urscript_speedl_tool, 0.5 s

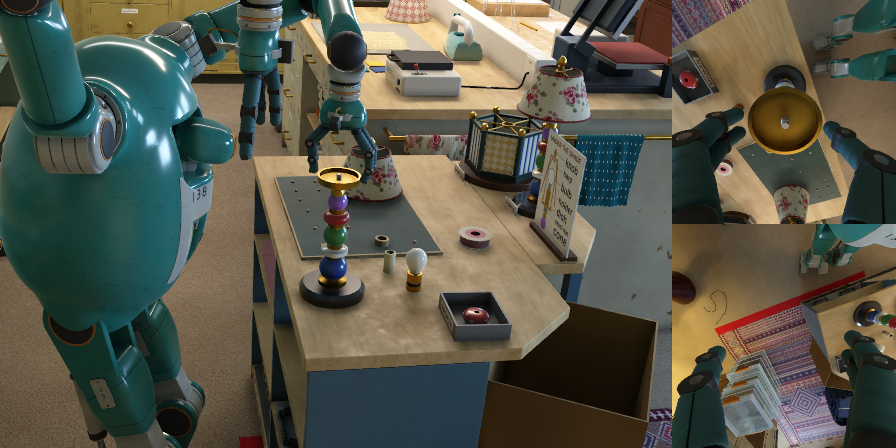R -87 402 1162, 0 100 0, 13 0 99, 126, tips 0 -75 146, 12 74 147, -12 74 147. L 44 616 1576, 1 100 0, -96 1 28, 88, tips 0 53 145, 12 -52 146, -12 -51 146. Base. Camera 1651, 2 42 91, 100 -6 0

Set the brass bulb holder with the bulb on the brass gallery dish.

speedl(in_tool([0.000, 0.000, 0.000, 0.00, 0.00, 0.00]), a=5) # right
rq_move(0) # right
set_thumb([0.000, 0.000, 0.000]) # right
set_index([0.000, 0.000, 0.000]) # right
set_middle([0.000, 0.000, 0.000]) # right
speedl(in_tool([-0.062, -0.125, -0.037, -0.01, -0.01, -1.23]), a=5) # left
rq_move(133) # left
set_thumb([0.000, -0.025, 0.000]) # left
set_index([0.000, 0.027, 0.000]) # left
set_middle([0.000, 0.029, 0.000]) # left
set_base([0.000, 0.000, 0.000])
